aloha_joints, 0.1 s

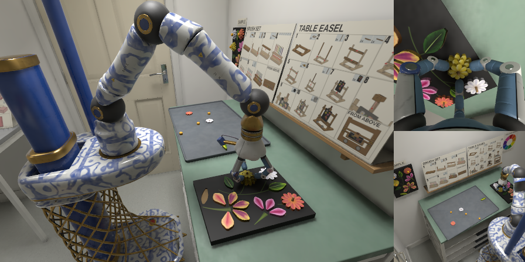R joints 31 37 2 96 -2 46 -53, 489 -246 36, 0 0 -100, 91 41 0, 42, tips 0 -29 133, 25 14 133, -25 14 133. Torso joints 528. Base. Camera 260 -673 470, 14 86 -49, 98 -20 -6
[0.544, 0.654, 0.034, 1.675, -0.033, 0.811, -0.922, 0.29, 0.000, -0.029, 0.133, 0.025, 0.014, 0.133, -0.025, 0.014, 0.133, 0.528, 0.000, 0.000, 0.000]

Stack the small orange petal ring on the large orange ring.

[0.538, 0.635, 0.034, 1.688, -0.033, 0.817, -0.916, 0.32, 0.000, -0.031, 0.133, 0.027, 0.015, 0.133, -0.027, 0.015, 0.133, 0.528, 0.000, 0.000, 0.000]
